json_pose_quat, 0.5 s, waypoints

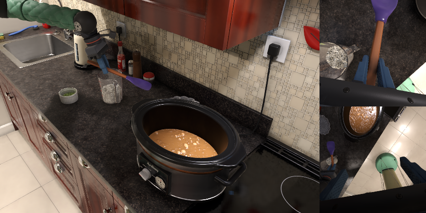R 796 158 1594, 0 0 -100, 0 -100 0, 110. L 656 541 1149, 31 -5 -95, -16 -99 0, 19. Camera 923 -483 1670, -3 82 -57, 100 4 1
{"right": {"position": [0.796, 0.158, 1.594], "rotation": [0.001, 1.000, 0.000, -0.001], "gripper": 0.110}, "left": {"position": [0.656, 0.541, 1.149], "rotation": [0.012, 0.984, -0.082, 0.158], "gripper": 0.019}}

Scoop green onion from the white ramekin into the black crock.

{"left": {"position": [0.569, 0.532, 1.171], "rotation": [0.009, 0.992, -0.045, 0.120], "gripper": 0.000}}
